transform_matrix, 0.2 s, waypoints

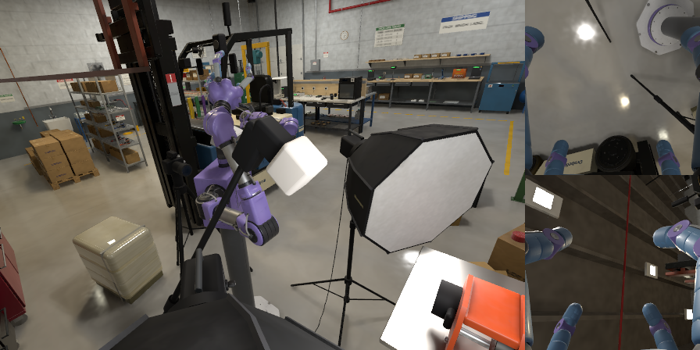R 196 -158 1889, -9 81 58, -99 -1 -13, 131, tips 0 -75 179, 75 0 179, 0 75 179, -75 0 179. L 329 363 1266, 0 0 -100, 0 -100 0, 195, tips 0 110 179, 110 0 179, 0 -110 179, -110 0 179. Camera 614 -1133 1924, -29 86 -42, 96 28 -9
right matrix: 0.101 -0.991 -0.088 0.196 0.587 -0.012 0.810 -0.158 -0.803 -0.134 0.580 1.889; gripper: 0.131; thumb: 0.000 -0.075 0.179; index: 0.075 0.000 0.179; middle: 0.000 0.075 0.179; ring: -0.075 0.000 0.179
left matrix: 1.000 -0.001 0.001 0.329 -0.001 -1.000 0.000 0.363 0.001 0.000 -1.000 1.266; gripper: 0.195; thumb: 0.000 0.110 0.179; index: 0.110 0.000 0.179; middle: 0.000 -0.110 0.179; ring: -0.110 0.000 0.179

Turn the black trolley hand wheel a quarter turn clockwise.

right matrix: 0.041 -0.997 -0.073 0.266 0.667 -0.027 0.744 -0.170 -0.744 -0.079 0.664 1.862; index: 0.076 0.000 0.178; middle: 0.000 0.076 0.178; ring: -0.076 0.000 0.178
left matrix: 1.000 0.000 0.001 0.329 0.000 -1.000 0.000 0.363 0.001 0.000 -1.000 1.266
